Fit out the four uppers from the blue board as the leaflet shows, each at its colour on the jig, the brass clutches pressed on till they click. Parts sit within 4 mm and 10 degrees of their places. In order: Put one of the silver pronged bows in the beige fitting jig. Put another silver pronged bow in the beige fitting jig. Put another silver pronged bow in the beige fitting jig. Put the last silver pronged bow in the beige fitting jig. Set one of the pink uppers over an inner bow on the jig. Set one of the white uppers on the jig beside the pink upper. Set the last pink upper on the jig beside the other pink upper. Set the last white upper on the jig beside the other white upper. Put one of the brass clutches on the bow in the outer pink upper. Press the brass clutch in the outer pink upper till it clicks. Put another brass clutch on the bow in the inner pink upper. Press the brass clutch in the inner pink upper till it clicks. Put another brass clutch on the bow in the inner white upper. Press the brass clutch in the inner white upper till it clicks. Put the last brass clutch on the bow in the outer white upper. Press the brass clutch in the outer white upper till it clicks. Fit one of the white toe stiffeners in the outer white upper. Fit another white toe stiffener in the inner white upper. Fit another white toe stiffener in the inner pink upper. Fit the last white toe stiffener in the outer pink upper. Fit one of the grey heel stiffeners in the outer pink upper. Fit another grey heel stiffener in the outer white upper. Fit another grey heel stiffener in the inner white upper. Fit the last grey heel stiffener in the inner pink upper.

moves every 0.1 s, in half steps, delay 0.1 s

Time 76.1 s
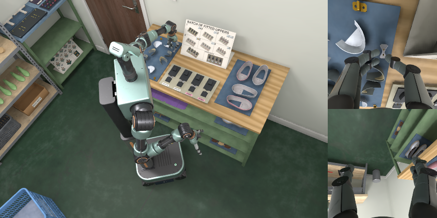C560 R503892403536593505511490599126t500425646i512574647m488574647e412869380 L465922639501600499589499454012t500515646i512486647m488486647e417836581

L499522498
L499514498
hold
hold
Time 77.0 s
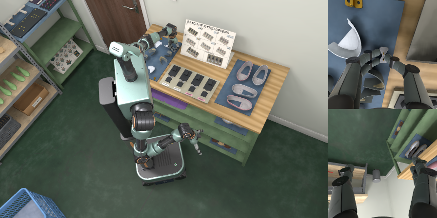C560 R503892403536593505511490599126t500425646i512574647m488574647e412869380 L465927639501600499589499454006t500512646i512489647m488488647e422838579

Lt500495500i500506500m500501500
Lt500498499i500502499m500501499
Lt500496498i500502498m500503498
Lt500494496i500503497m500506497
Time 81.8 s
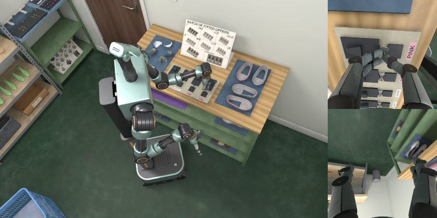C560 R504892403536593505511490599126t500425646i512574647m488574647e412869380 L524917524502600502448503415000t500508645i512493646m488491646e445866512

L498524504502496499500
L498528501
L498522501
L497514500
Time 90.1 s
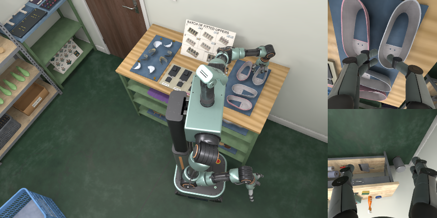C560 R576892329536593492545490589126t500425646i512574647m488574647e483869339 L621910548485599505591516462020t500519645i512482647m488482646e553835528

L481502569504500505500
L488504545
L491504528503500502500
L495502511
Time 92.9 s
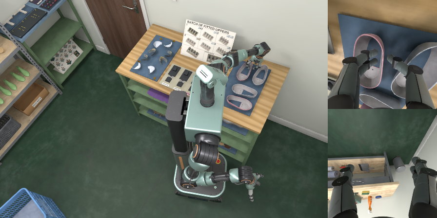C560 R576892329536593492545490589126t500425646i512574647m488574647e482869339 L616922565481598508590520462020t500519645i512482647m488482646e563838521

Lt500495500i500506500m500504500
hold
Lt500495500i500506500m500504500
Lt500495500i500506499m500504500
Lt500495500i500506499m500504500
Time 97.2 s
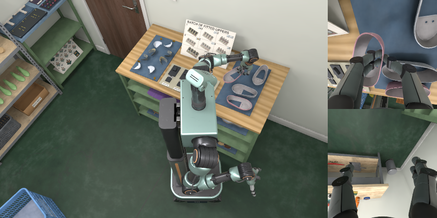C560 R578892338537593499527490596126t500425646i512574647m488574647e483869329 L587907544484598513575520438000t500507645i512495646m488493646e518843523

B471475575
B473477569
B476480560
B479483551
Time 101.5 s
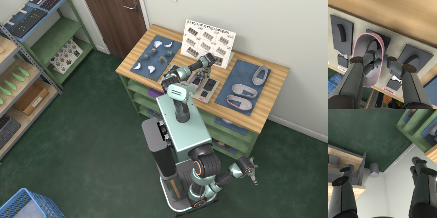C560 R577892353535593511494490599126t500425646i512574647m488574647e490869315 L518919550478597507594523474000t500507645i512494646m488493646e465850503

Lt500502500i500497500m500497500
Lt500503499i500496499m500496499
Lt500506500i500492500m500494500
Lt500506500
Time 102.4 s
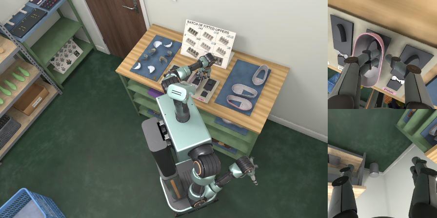C560 R577892353535593511494490599126t500425646i512574647m488574647e490869315 L518919550478597507594523474013t500516645i512485647m488485647e465850503

L503478496
L504472496
L505472497
L504478498
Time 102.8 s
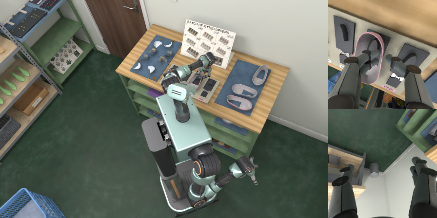C560 R577892353535593511494490599126t500425646i512574647m488574647e490869315 L519916550478597507594523474013t500516645i512485647m488485647e465849504

L501486497
hold
L499496498
hold
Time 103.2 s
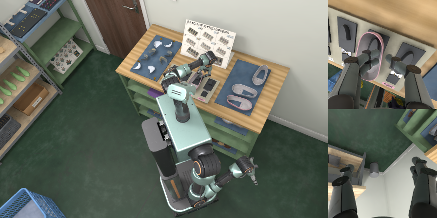C560 R577892353535593511494490599126t500425646i512574647m488574647e490869315 L520913550478597507594523474013t500516645i512485647m488485647e465848505

hold
L500490496t500503500i500497500m500497500
L504484494500504500500
L516484487499512498500m500497500
L533486477499520498500
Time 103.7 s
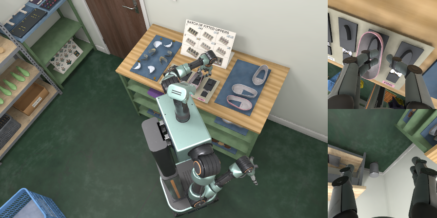C560 R577892353535593511494490599126t500425646i512574647m488574647e490869315 L521911549478597508593523472018t500518645i512483647m488483647e465848505

L555490463496530497500
L572492452494542496500
L587494442496552496500
L596496436496556496500
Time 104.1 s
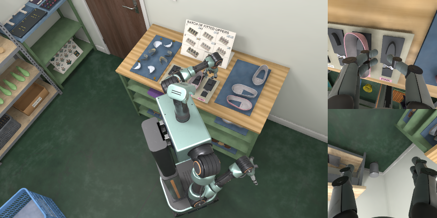C560 R577892353535593511494490599126t500425646i512574647m488574647e490869315 L533910542482598509584520449019t500519645i512482647m488482647e471852501

L603496433496560496500
L599496434498560496500
L603498433500562496500
L601498434500560496500
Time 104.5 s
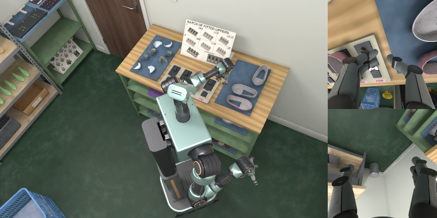C560 R577892353535593511494490599126t500425646i512574647m488574647e490869315 L555909528490599513555517418019t500519645i512482647m488482647e487859489

L604498434501560497500
L600498436502560499500
L599498434504560498500
L596498436504558498500
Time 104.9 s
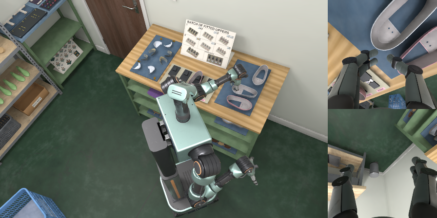C560 R577892353535593511494490599126t500425646i512574647m488574647e490869315 L577910515498599516514517402019t500519645i512482647m488482647e503859476

L582498445504550498500
L572498452504546498500
L557502462504536498500
L542502472504526500500
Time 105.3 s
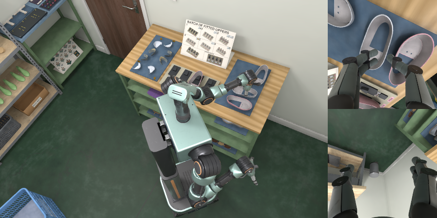C560 R577892353535593511494490599126t500425646i512574647m488574647e490869315 L595910503505598519479519404019t500519645i512482647m488482647e516855467

L529504481504518498500
L515504490502510499500
L504502496500504500500
L501498497500502500500
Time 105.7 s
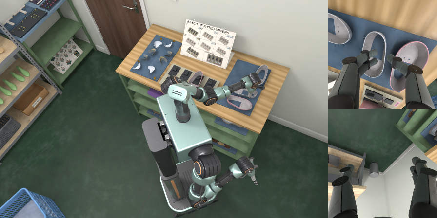C560 R577892353535593511494490599126t500425646i512574647m488574647e490869315 L601911500507598520468521407019t500519645i512482647m488482647e521852464

hold
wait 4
L496498502
hold
hold
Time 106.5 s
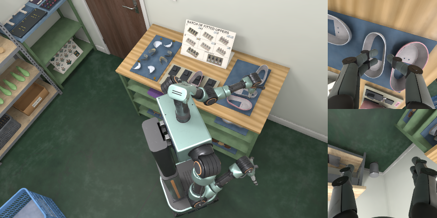C560 R577892353535593511494490599126t500425646i512574647m488574647e490869315 L601911500507598520468521408019t500519645i512482647m488482647e521852463

hold
L498504496
L497514495
L497528495499500498500
L499536498
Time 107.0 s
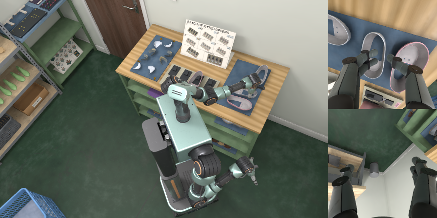C560 R577892353535593511494490599126t500425646i512574647m488574647e490869315 L601912500507598520468521408019t500519645i512482647m488482647e521852463

L498536501
L500526504
L498520505
L499512503
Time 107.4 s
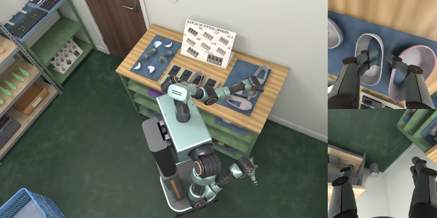C560 R577892353535593511494490599126t500425646i512574647m488574647e490869315 L601920500507598519468521408019t500519645i512482647m488482647e522851464

L497506499
L497500499
Lt500496500i500504500m500504500
Lt500495500i500505500m500505500
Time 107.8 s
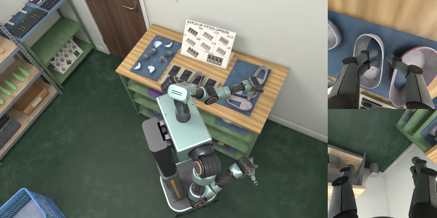C560 R577892353535593511494490599126t500425646i512574647m488574647e490869315 L601922500507598519468521408019t500519645i512482647m488482647e522851464

Lt500495500i500505500m500505500
Lt500495500i500505500m500505500
Lt500495500i500505500m500505500
Lt500495500i500505500m500505500
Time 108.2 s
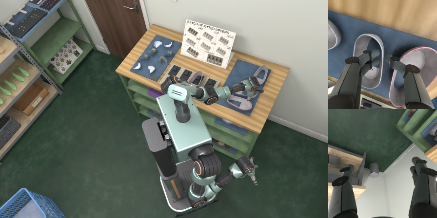C560 R577892353535593511494490599126t500425646i512574647m488574647e490869315 L601922500507598519468521408009t500513645i512487647m488487647e522851464

Lt500495500i500505500m500505500
Lt500495500i500505500m500505500
Lt500496498i500503498m500503498
Lt500489494i500509496m500508496
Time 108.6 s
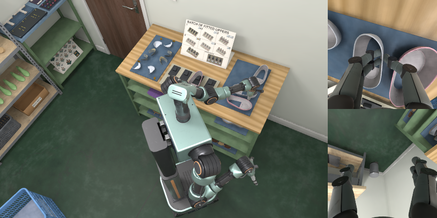C560 R577892353535593511494490599126t500425646i512574647m488574647e490869315 L601922500507598519468521408000t500509646i512492647m488492647e522851464

Lt500482489i500514492m500514492
Lt500481489i500515493m500515493
Li500516493m500515493
L499496498
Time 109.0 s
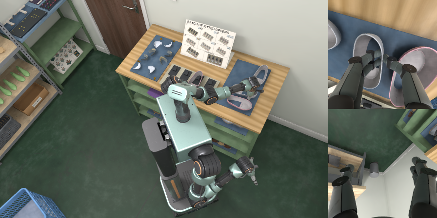C560 R577892353535593511494490599126t500425646i512574647m488574647e490869315 L601922500507598519468521408000t500507644i512493646m488493646e522851464

L497486499
L497472499
L495450503
L489428505500496500500
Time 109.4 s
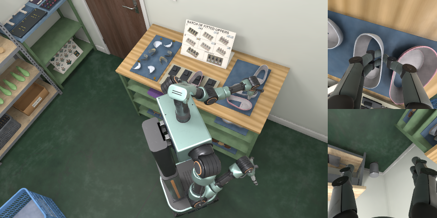C560 R577892353535593511494490599126t500425646i512574647m488574647e490869315 L601920500507598519468521408000t500507644i512493646m488493646e521851464

L474416515498490501500
L456416524496482500500
L431434541496472500500
L413456553496464500500
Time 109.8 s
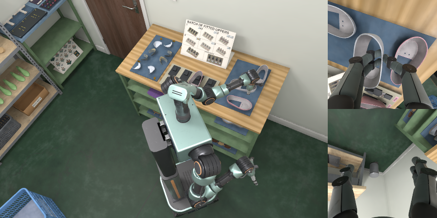C560 R577892353535593511494490599126t500425646i512574647m488574647e490869315 L596904503506598519475520405000t500507644i512493646m488493646e517854466

L398478560496458502500
L392492566496456502500
L390498567496454502500
L392498566496454500500
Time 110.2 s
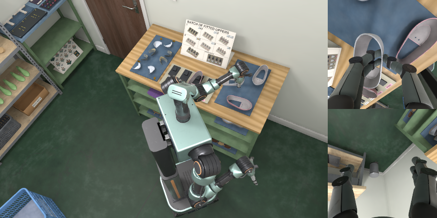C560 R577892353535593511494490599126t500425646i512574647m488574647e490869315 L576898515501599517503517402000t500507644i512493646m488493646e503859477

L391498564496454502500
L389498565498454501500
L391498564499454503500
L391498564499454503500
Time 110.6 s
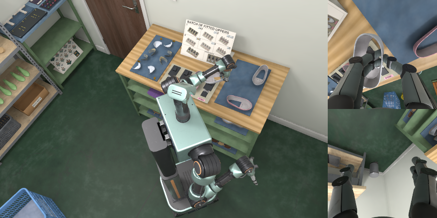C560 R577892353535593511494490599126t500425646i512574647m488574647e490869315 L553898529496599514535515408000t500507644i512493646m488493646e483857493

L394498565499456503500
L390498567501454502500
L391498564502454504500
L392498561502454504500
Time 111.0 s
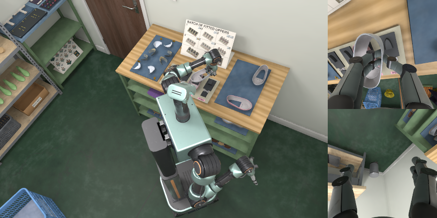C560 R577892353535593511494490599126t500425646i512574647m488574647e490869315 L530898543490599512563516424000t500507644i512493646m488493646e462844508

L391500564502454504500
L400504559504458503500
L408516553504462503500
L423530543504468503500
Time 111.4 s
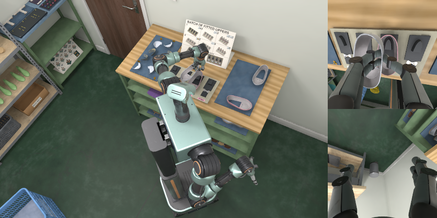C560 R577892353535593511494490599126t500425646i512574647m488574647e490869315 L508899557484598509584519449000t500507644i512493646m488493646e448823518

L447542529502476504500
L469546514501486502500
L487538505i500516492
L494524501
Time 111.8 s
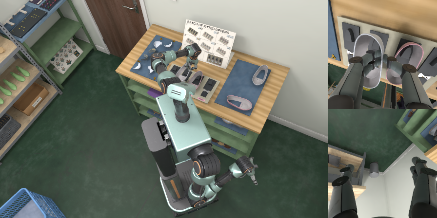C560 R577892353535593511494490599126t500425646i512574647m488574647e490869315 L496907564481598507591520465000t500507644i512493646m488493646e446823517

L498510496
hold
hold
hold
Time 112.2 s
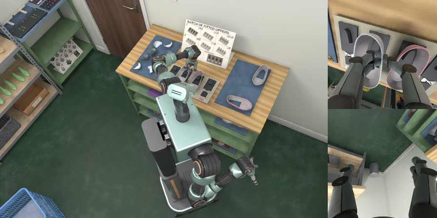C560 R577892353535593511494490599126t500425646i512574647m488574647e490869315 L495911564481598507591521465000t500507644i512493646m488493646e446827516

hold
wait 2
L500496496
hold
hold
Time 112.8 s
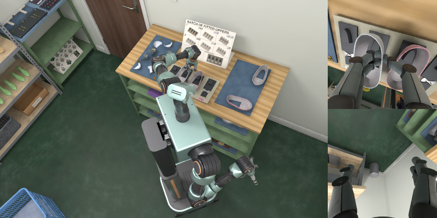C560 R577892353535593511494490599126t500425646i512574647m488574647e490869315 L495911564481598507591521465000t500507644i512493646m488493646e446827516

hold
L499504498504498503500
L499510498505496506500
L500520496505496506500
L501524497505498506500
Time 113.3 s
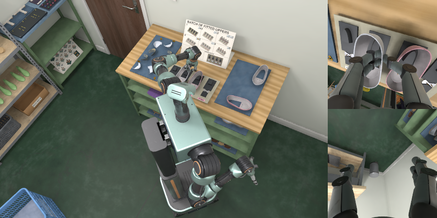C560 R577892353535593511494490599126t500425646i512574647m488574647e490869315 L495912564479597509591523467000t500507644i512493646m488493646e447830514

L501522497
L499516498
L499512498
L498510496
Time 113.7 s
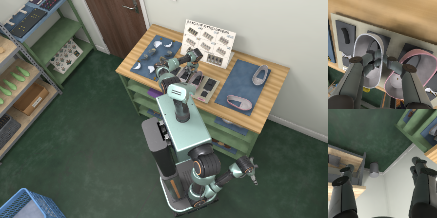C560 R577892353535593511494490599126t500425646i512574647m488574647e490869315 L496917564476596511591526468000t500507644i512493646m488493646e450836511

L498504496
hold
hold
Lt500491496i500509496m500508497
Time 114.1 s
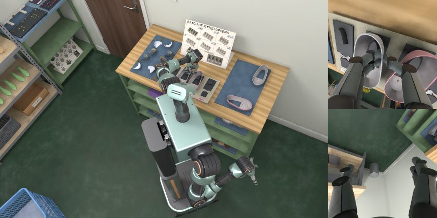C560 R577892353535593511494490599126t500425646i512574647m488574647e490869315 L495919564476596511591526468000t500507644i512493646m488493646e451837511

Lt500501500i500501500m500501500
Lt500502500i500499500m500499500
Lt500502500i500497500m500497500
Lt500503500i500496500m500496500
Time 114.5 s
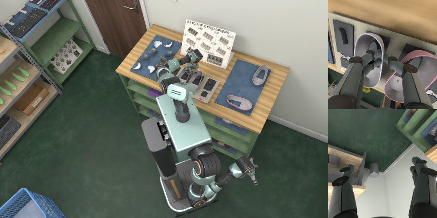C560 R577892353535593511494490599126t500425646i512574647m488574647e490869315 L495919564476596511591526468000t500509645i512492647m488492646e451837511

Lt500505500i500493500m500494500
Lt500505500
Lt500504500
hold
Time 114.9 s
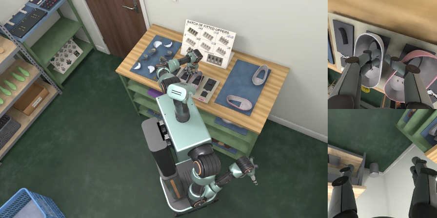C560 R577892353535593511494490599126t500425646i512574647m488574647e490869315 L495919564476596511591526468010t500514645i512486647m488486646e451837511

Lm500499500
L501494497
L501488497
L503480496
L504472494
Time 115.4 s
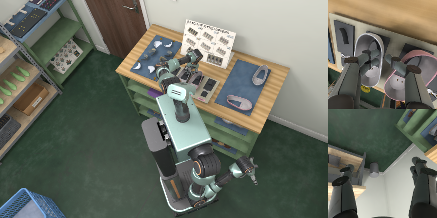C560 R577892353535593511494490599126t500425646i512574647m488574647e490869315 L496918564476596511591526468013t500515645i512485647m488485646e450837511

L504472494
L504478494
L503486496
L501492497
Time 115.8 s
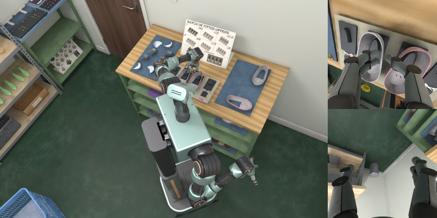C560 R577892353535593511494490599126t500425646i512574647m488574647e490869315 L497913563476596511591527468013t500515645i512485647m488485646e449834513

hold
hold
L500486496500502500500t500504500i500497500m500497500
L504476491500504500500
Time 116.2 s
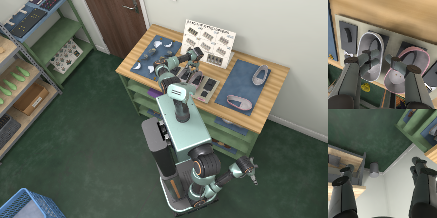C560 R577892353535593511494490599126t500425646i512574647m488574647e490869315 L497913563476596511591526468013t500516645i512485647m488485646e449833513

L519472475497516499500
L536476455495530498500
L554480435492544497500
L567488419489554496500
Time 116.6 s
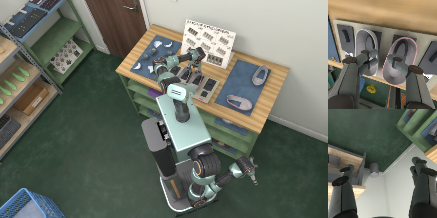C560 R577892353535593511494490599126t500425646i512574647m488574647e490869315 L503908557478597512585525454020t500519645i512482647m488482647e448831514

L578492409488564495500
L582496405490568494500
L585498401493570495500
L585498401495568494500
